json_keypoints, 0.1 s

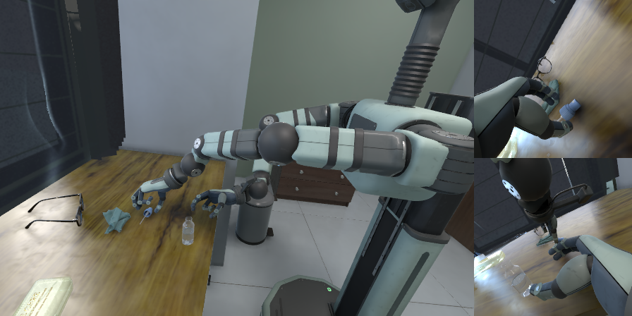R 536 85 55, 39 88 -26, 91 -41 0, 55, tips 13 5 105, 20 73 105, 5 73 105, -9 34 56. L 707 82 33, 17 16 -97, -98 -11 -19, 40, tips 13 -13 104, 20 -66 105, 5 -66 105, -9 -34 55. Camera 434 624 464, 4 -92 -38, -99 -9 12
{"right": {"points": [488.8, -21.0, 86.8, 501.5, 100.1, 55.4, 570.4, 69.4, 55.5], "thumb": [12.8, 5.4, 104.6], "index": [19.6, 73.3, 105.4], "middle": [5.1, 73.4, 105.2], "ring": [-8.6, 33.5, 55.7]}, "left": {"points": [686.3, 63.3, 149.4, 677.9, 79.1, 27.1, 736.2, 85.4, 38.4], "thumb": [12.8, -13.4, 104.4], "index": [19.6, -65.9, 105.3], "middle": [5.1, -65.5, 105.1], "ring": [-8.7, -33.9, 55.3]}}

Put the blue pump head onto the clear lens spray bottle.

{"right": {"points": [488.7, -21.3, 86.9, 501.3, 99.9, 55.5, 570.4, 69.1, 55.6], "thumb": [12.8, 4.8, 104.5], "index": [19.7, 72.5, 105.5], "middle": [5.2, 74.1, 104.8], "ring": [-8.6, 33.5, 54.9]}, "left": {"points": [687.3, 64.9, 137.3, 678.6, 80.6, 14.8, 737.8, 87.0, 26.5], "thumb": [12.9, -12.5, 104.6], "index": [19.6, -66.3, 105.3], "middle": [5.1, -65.3, 105.1], "ring": [-8.6, -33.8, 56.1]}}
